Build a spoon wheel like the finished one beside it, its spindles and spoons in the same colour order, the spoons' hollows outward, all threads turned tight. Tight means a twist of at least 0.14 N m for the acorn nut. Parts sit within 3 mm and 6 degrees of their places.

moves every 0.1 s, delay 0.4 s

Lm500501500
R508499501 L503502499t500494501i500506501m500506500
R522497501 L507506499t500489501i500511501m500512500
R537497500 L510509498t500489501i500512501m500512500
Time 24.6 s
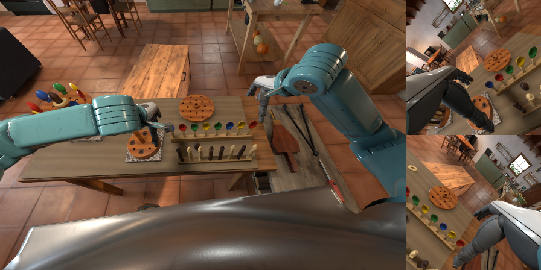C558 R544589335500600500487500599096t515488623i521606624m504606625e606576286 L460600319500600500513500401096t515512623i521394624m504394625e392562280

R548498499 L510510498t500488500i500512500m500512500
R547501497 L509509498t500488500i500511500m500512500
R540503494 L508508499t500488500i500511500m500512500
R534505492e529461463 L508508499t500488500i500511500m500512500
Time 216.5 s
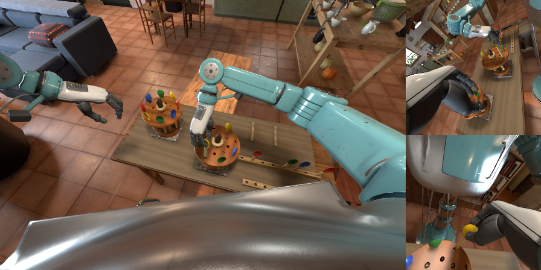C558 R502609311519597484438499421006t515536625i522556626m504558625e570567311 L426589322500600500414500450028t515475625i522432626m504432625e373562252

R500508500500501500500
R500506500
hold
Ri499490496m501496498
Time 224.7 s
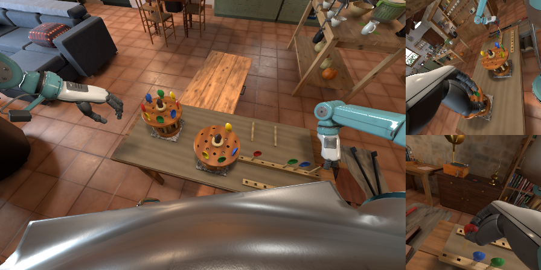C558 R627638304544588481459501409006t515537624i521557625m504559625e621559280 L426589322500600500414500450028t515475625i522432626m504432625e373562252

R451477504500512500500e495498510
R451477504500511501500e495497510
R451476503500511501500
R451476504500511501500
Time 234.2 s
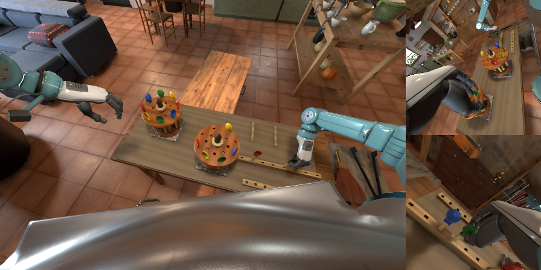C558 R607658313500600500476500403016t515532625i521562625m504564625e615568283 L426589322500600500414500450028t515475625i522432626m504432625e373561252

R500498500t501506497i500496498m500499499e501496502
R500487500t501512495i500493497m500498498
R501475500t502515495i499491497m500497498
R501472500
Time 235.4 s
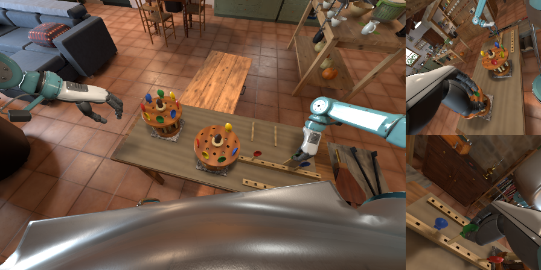C558 R604645315501600500460500408006t515538624i521558626m504559625e620561281 L426589322500600500414500450028t515475625i522432626m504432625e373562252

R456474527500533500500e501492503
R456474527500534501500e501493502
R456474527500534501500
R457474527501534500500
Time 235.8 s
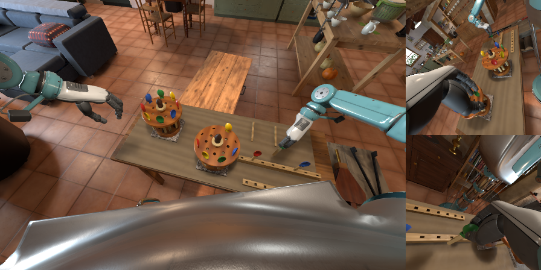C558 R588635325500600500422500438006t515538624i521558626m504559625e620560282 L426589322500600500414500450028t515475625i522432626m504432625e373561252

R457475528501535500500
R457476528501535501500
R457477527500535501500
R457479524500535500500
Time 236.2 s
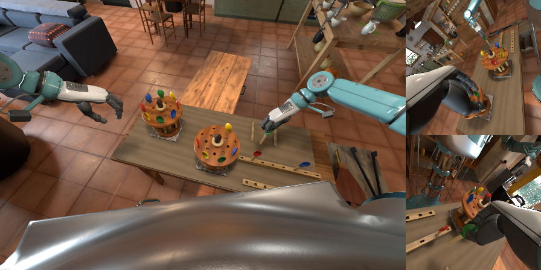C558 R569624337500600499402500482006t515538624i521558626m504559625e620557283 L426589322500600500414500450028t515475625i522432626m504432625e373562252

R455482521501535500500
R453485515501535500500
R452489509501535501500
R451493503501535501500e469510525
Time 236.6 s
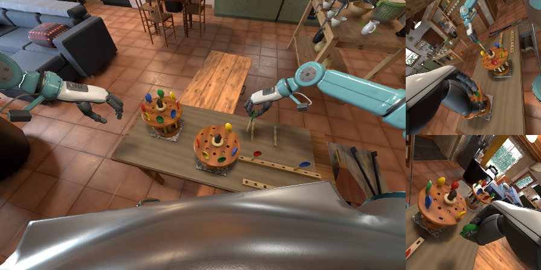C558 R551614348500600499405501532006t515538624i521558626m504559625e618555287 L426589322500600500414500450028t515475625i522432626m504432625e373562252

R451497497500535500500
R455499493501535500500
R463501491501533501500
R477502493501527501500
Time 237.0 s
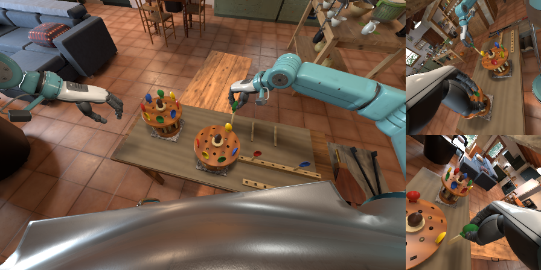C558 R531608354500600500433500574006t515538624i521558626m504559625e610557295 L426589322500600500414500450028t515475625i522432626m504432625e373562252

R490503496501519500500
R497503499500509500500
hold
R501500500500500500500
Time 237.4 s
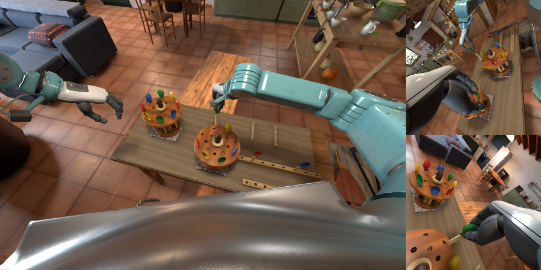C558 R514608351500600500475500597006t515538624i521558626m504559625e593564305 L426589322500600500414500450028t515475625i522432626m504432625e373562252

hold
R500501500
R501504501
R502506502t501512496i500490496m500495497
R502506502
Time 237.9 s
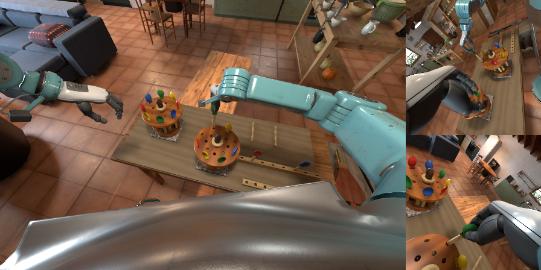C558 R512609350500600501487499599006t515538624i521558626m504559625e587567307 L426589322500600500414500450028t515475625i522432626m504432625e373562252

R500505501
R500507499
R500508498501501500500
R500505499
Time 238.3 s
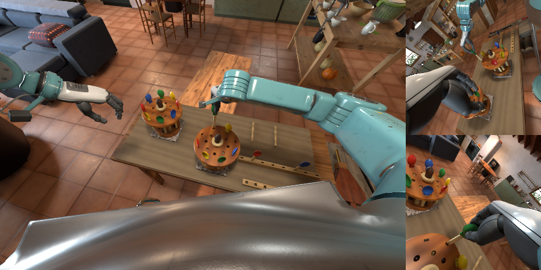C558 R513610351500600501486499599006t515538624i521558625m504559625e587567306 L426589322500600500414500450028t515475625i522432626m504432625e373562252

R500505499
hold
hold
R501493500
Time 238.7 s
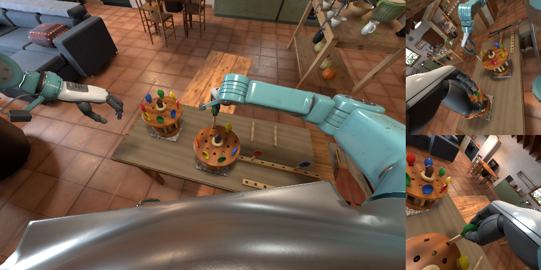C558 R513613351500600502487498599006t514537624i521557625m504558624e587568306 L426589322500600500414500450028t515475625i522432626m504432625e373562252

R501486500
R500488501i499492497m501497499e501492504
hold
hold
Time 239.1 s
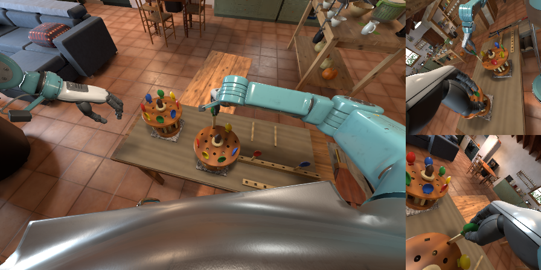C558 R513613350500600502487498599006t514537624i521557625m504558624e587569306 L426589322500600500414500450028t515475625i522432626m504432625e373562252

hold
R499504498
R498508496
R499508496
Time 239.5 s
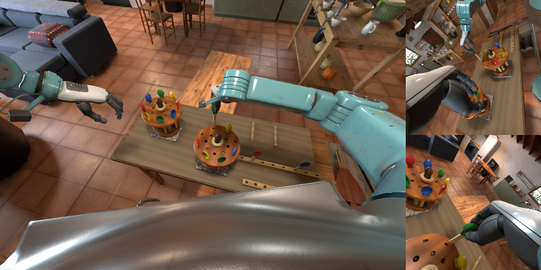C558 R513609351500600502487498599006t514537624i521557625m504559624e587566307 L426589322500600500414500450028t515475625i522432626m504432625e373562252

R500506499
R501507501
R501509501
R501506500
R501502500500501501500
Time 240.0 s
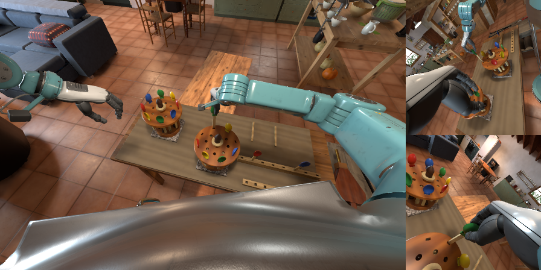C558 R512612349500600502487498599006t514537624i521557625m504559624e587568306 L426589322500600500414500450028t515475625i522432626m504432625e373562252

R500500500
R500500500500500500500
R500501500
R501508500500501500500
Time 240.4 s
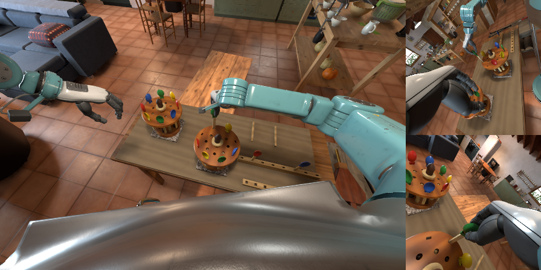C558 R513614350500600502487498599006t514537624i521557625m504559624e587569306 L426589322500600500414500450028t515475625i522432626m504432625e373562252

R501516500500502501500
R501524500500502502500
R501530500500502502500
R501533500
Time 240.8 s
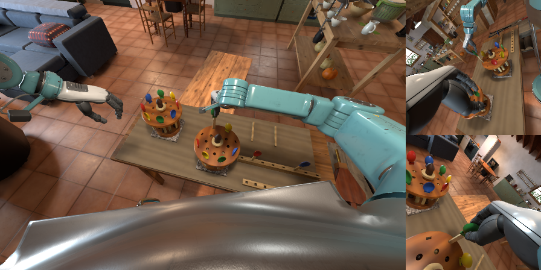C558 R513615350499600502488498599006t514537624i521557625m504559624e587569305 L426589322500600500414500450028t515475625i522432626m504432625e373562252

R500532500e497510495
R500526500
R500518500500500500500
R500511499
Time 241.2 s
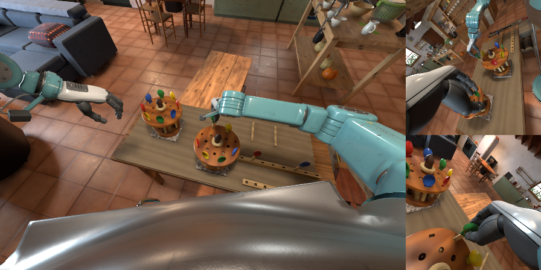C558 R513626350497600501491499600006t514537624i521557625m504559624e587573303 L426589322500600500414500450028t515475625i522432626m504432625e373562252

R500506500t503513496
hold
hold
hold
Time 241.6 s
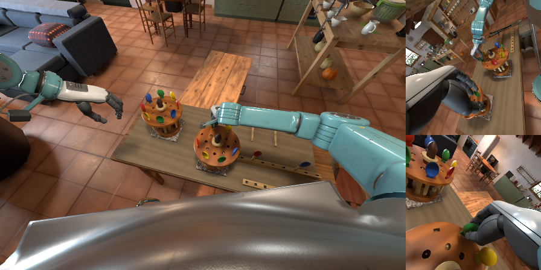C558 R513636350498600501491499600006t514537624i521557625m504559624e586577301 L426589322500600500414500450028t515475625i522432626m504432625e373561252

Rt501507498i500496499m500498500
R500499500t499500500i500499500m500499500
Rt500499500i500501500m500501500
R500497500t500499500i500501500m500502500
R500487500t500498500i500502500m500503500
R501478500t500498500i500503500m500503500
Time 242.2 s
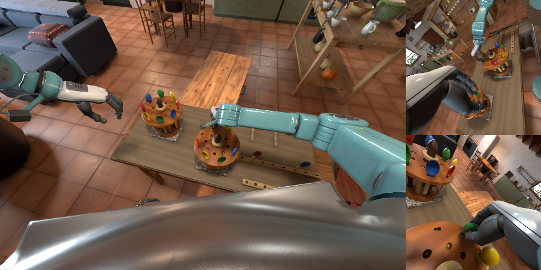C558 R513636350497600501491499600007t514537625i521558625m504559625e586578300 L426589322500600500414500450028t515475625i522432626m504432625e373561252

R503478499t501492500i500507500m500507500
R507484497500501500500i500506500m500505500
R519485494500504500500m500502500
R532485489499506499500e526489492
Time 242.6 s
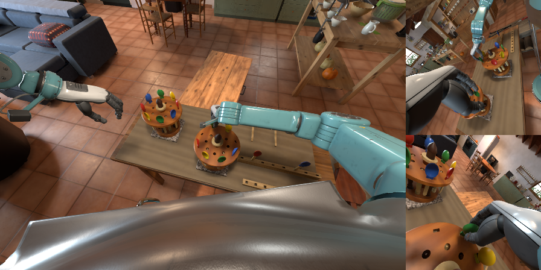C558 R513633350497600501491498600011t514534625i521560625m504561625e586577301 L426589322500600500414500450028t515475625i522432626m504432625e373561252

R542491484499508499500e533488486
R545499481499510499500e535491481
R546511479499510499500
R545521478499510499500
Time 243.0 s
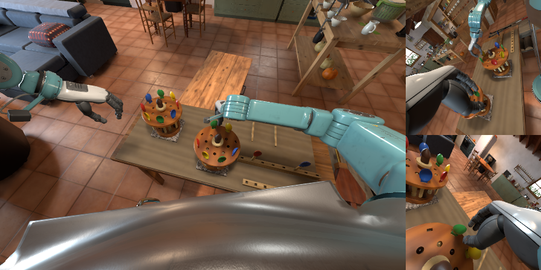C558 R519625348498600501495498600024t515527625i521566625m504566625e591574301 L426589322500600500414500450028t515475625i522432626m504432625e373562252

R544528478500509499500
R542531477500508499500
R541533477499507500500
R539534478499506500500
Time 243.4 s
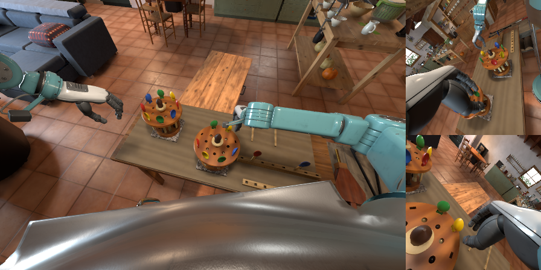C558 R538627340499600501508499600024t515527625i521566625m504566625e605571293 L426589322500600500414500450028t515475625i522432626m504432625e373562252

R535531480500504499500
R528527483500503499500e510495486
R518523490
R508520496500502500500
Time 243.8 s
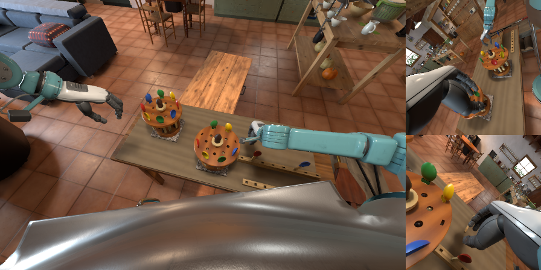C558 R556640330499600500520500598024t515527625i521566625m504566625e616570281 L426589322500600500414500450028t515475625i522432626m504432625e373562252

R502521499
R500520500
R499512500
R499504500
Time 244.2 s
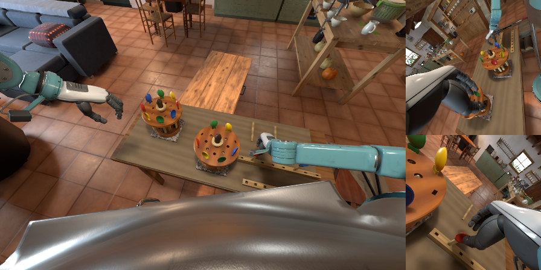C558 R566651324500600500524500597024t515527625i521566625m504566625e620569274 L426589322500600500414500450028t515475625i522432626m504432625e373562252

hold
hold
R501501500t500505500i500497500m500498501
R501501501t500508500i500495500m500496501
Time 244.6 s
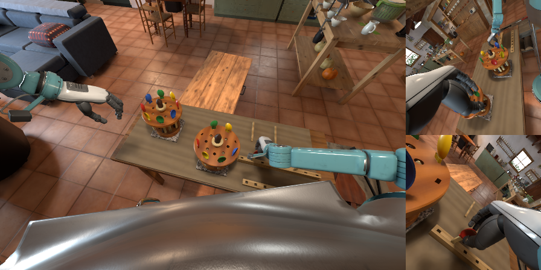C558 R566658324500600500524500597024t515527625i521566625m504566625e618572274 L426589322500600500414500450028t515475625i522432626m504432625e373562252

R501501501i500495500m500495500
R500501501t500506500i500494500m500494500
Rt500506500i500494500m500494500
Rt500506500i500494500m500494500
Rt500502499i500498499m500499499
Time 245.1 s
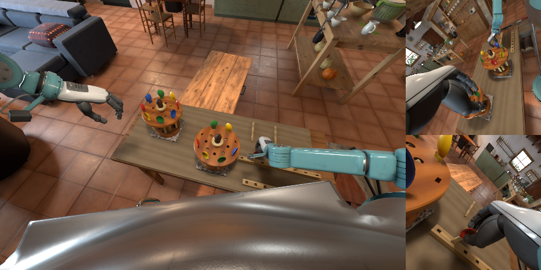C558 R566658324500600500525500597016t515532625i521563626m504563626e618573274 L426589322500600500414500450028t515475625i522432626m504432625e373562252

R500499500t501507497i500496498m500498498
R500488500t501513495i500493497m500497498
R500476501t501515495i499491497m500496498
R500472500i499491497
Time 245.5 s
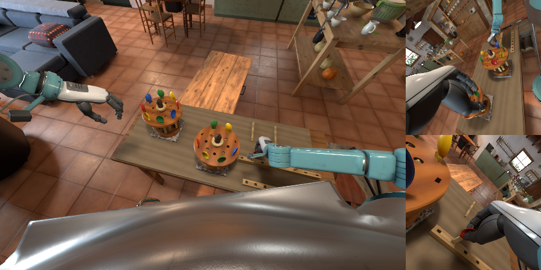C558 R566658324500600500525500597007t515536626i521558626m504558626e618573274 L426589322500600500414500450028t515475625i522432626m504432625e373562252

R499475501499498500500m500495498
R494477505500492500500
R488476509500485500500
R482471514500477500500
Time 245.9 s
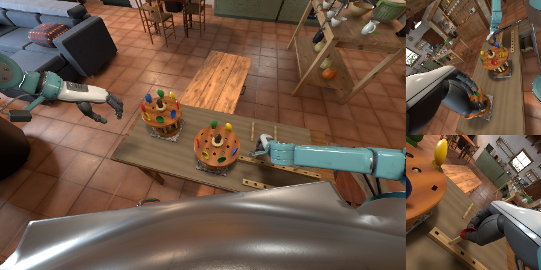C558 R566652324500600500525500597006t515537624i521558625m504558625e619570273 L426589322500600500414500450028t515475625i522432626m504432625e373562252

R477465518500470500500
R474462519501467500500
R474461518501467501500e502478512
R477463516500466501500
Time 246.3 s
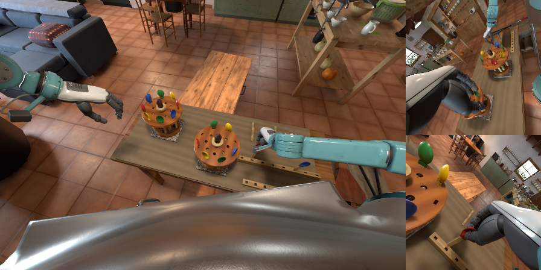C558 R563641327500600500509500600006t515537625i521558625m504558625e622565274 L426589322500600500414500450028t515475625i522432626m504432625e373562252

R480466514500466500500
R483471511501466500500
R486474507500466501500
R490478503500466501500
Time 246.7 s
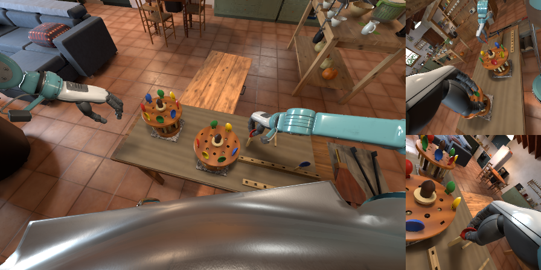C558 R552625335500600501463499593006t515537625i521558625m504558625e623557278 L426589322500600500414500450028t515475625i522432626m504432625e373561252

R491481500500466501500
R489486494500466501500
R487490488500466501500
R485495483500466501500
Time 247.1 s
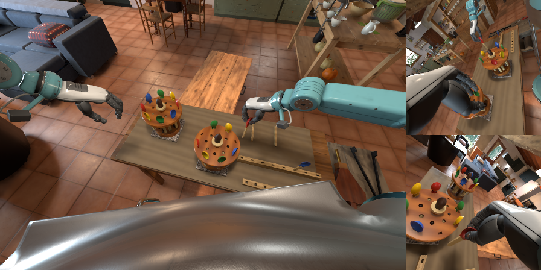C558 R545613339499600501423499564006t515537625i521558625m504558625e623550282 L426589322500600500414500450028t515475625i522432626m504432625e373561252

R485500481500468501500
R490503487500475501500
R495504493500483500500
R499503498500492500500
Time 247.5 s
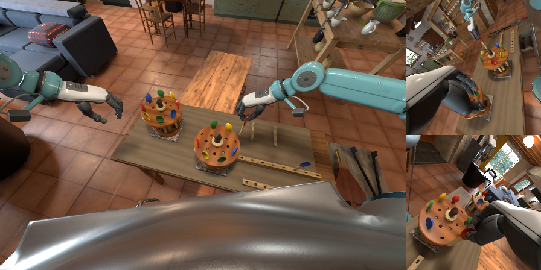C558 R541607336497600500402497520006t515537625i521558625m504558625e620548287 L426589322500600500414500450028t515475625i522432626m504432625e373561252

hold
hold
hold
R501503498
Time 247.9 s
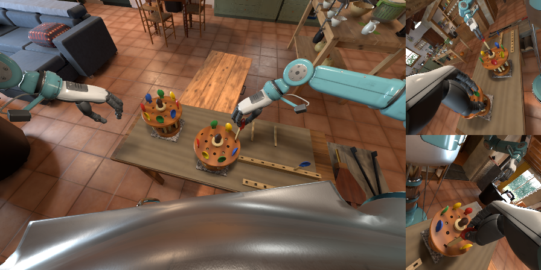C558 R537608331496600499401496488006t515537625i521558625m504558625e616551291 L426589322500600500414500450028t515475625i522432626m504432625e373561252

R502505496
R502506497
R501506500
R500507501500499500500
R499508501
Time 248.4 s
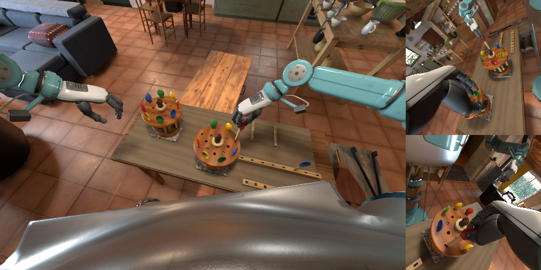C558 R537609330496600499401496487006t515537625i521558625m504558625e616551291 L426589322500600500414500450028t515475625i522432626m504432625e373561252

R499506500
hold
hold
hold
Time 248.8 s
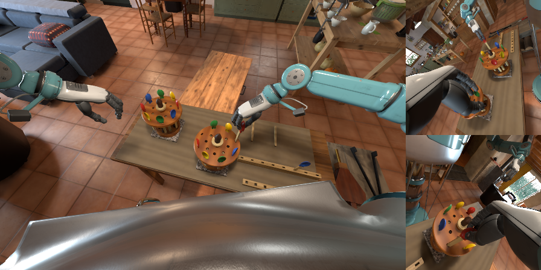C558 R538612330496600499401496486006t515537625i521558625m504558625e616552291 L426589322500600500414500450028t515475625i522432626m504432625e373561252

R501507502499499500500e498499503
R501516502
R500525502499499500500
R500531501499499500500
R500533501
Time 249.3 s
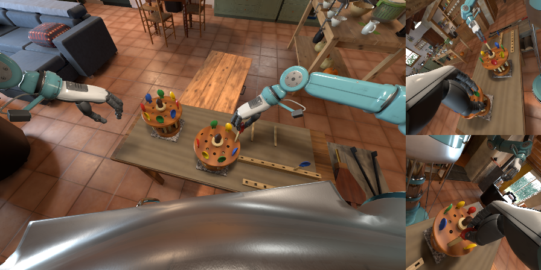C558 R537613330496600499401496486006t515537625i521558625m504558625e615553291 L426589322500600500414500450028t515475625i522432626m504432625e373561252

R500532500
R500525500
R500518500
R500511500
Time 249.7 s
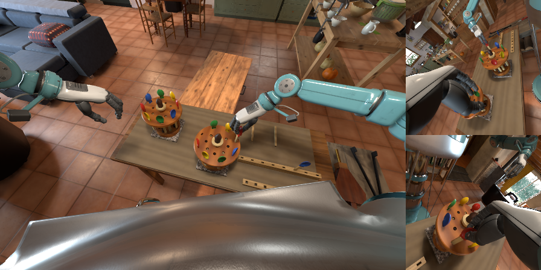C558 R538622331496600497401496485006t515537625i521558625m504558625e613556293 L426589322500600500414500450028t515475625i522432626m504432625e373561252

R500506500
hold
hold
Rt501510497i500493498m500497499
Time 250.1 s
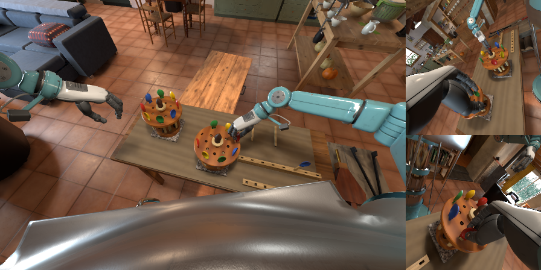C558 R538633331496600497401496485006t515537625i521558625m504558625e610561293 L426589322500600500414500450028t515475625i522432626m504432625e373561252

R500499500t500503499i500498499m500499500
Rt500499500i500501500m500501500
R500497500t500499500i500501500m500501500
R500487500t500499500i500502500m500502500
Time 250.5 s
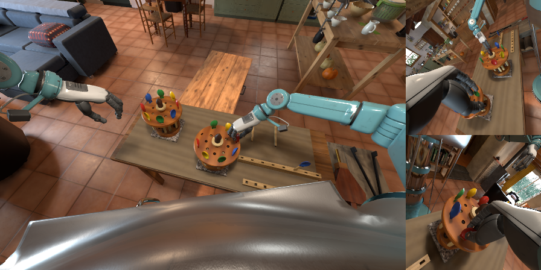C558 R538635331496600497401496485006t515537625i521558625m504558625e610562293 L426589322500600500414500450028t515475625i522432626m504432625e373561252

R500478500t500498500i500502500m500503500
R503478499500498500500t500494500i500505500m500505500
R507484497500495500500t500492500i500506500m500506500
R519487494500488500500e506489498
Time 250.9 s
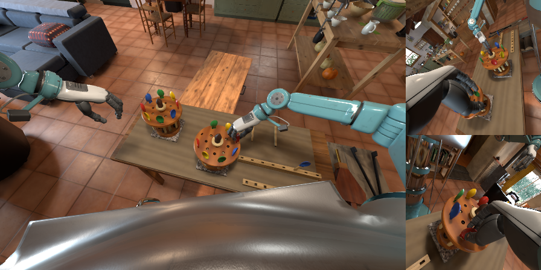C558 R538634331496600497401496485009t515535625i521559626m504559626e610562293 L426589322500600500414500450028t515475625i522432626m504432625e373561252

R533490491500481499500t500497500
R545497488500477499500
R551505487500476499500
R553512487500477499500
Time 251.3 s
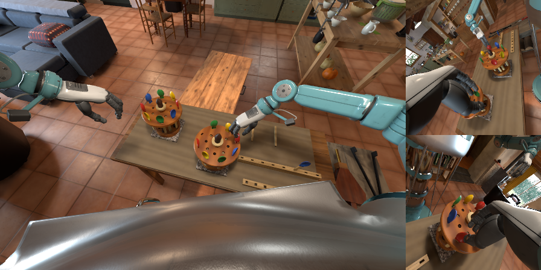C558 R540626330496600498402496479021t515529625i521565626m504565626e613558292 L426589322500600500414500450028t515475625i522432626m504432625e373561252

R552515488501479499500
R552518488501480499500
R552519489501481499500
R552519488500481499500
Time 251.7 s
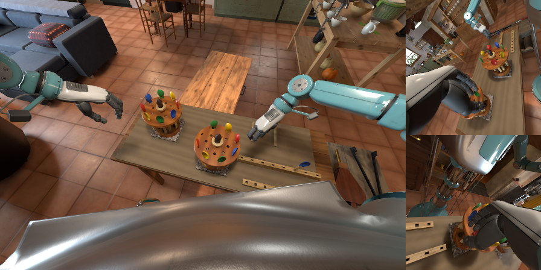C558 R559625325498600497414497449024t515527625i521566626m504566626e617555289 L426589322500600500414500450028t515475625i522432626m504432625e373562252

R552519488500482499500e504498494
R551520487501482500500e503499496
R550521488501481500500
R549522487501481499500
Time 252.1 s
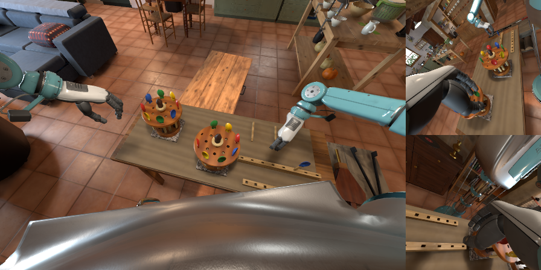C558 R581633320499600498432498426024t515527625i521566626m504566626e620555284 L426589322500600500414500450028t515475625i522432626m504432625e373562252

R548522487501482499500
R542520489501484499500
R534517491501487500500
R520516495501492500500
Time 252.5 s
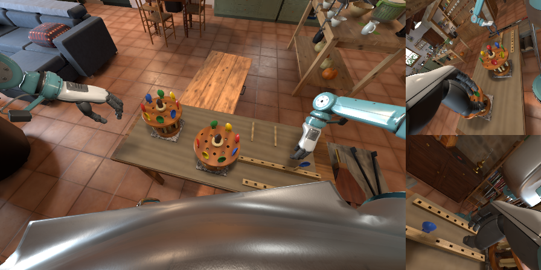C558 R603642315499600499454499411024t515527625i521566626m504566626e621556282 L426589322500600500414500450028t515475625i522432626m504432625e373562252

R509517498500496499500
R502519500
R500519500
R500513500
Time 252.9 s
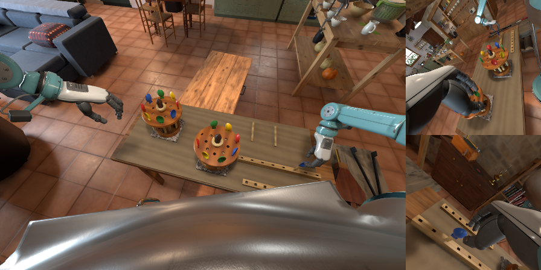C558 R620650310500600500474500403024t515527625i521566626m504566626e621558281 L426589322500600500414500450028t515475625i522432626m504432625e373562252

hold
hold
hold
R499501500t501507500i500494500m500494500
